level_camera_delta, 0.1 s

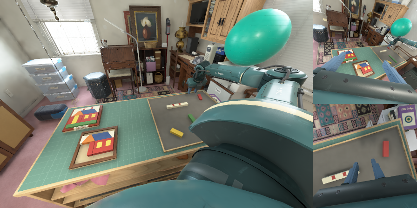R 256 396 633, 2 94 35, 98 -9 16, 37. L -438 109 103, 33 33 88, 94 -8 -33, 110. Base. Head -43 39. Camera 1355, 0 63 78, 100 0 0

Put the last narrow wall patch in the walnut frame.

R548507526503514506500 L500500500 B500500500
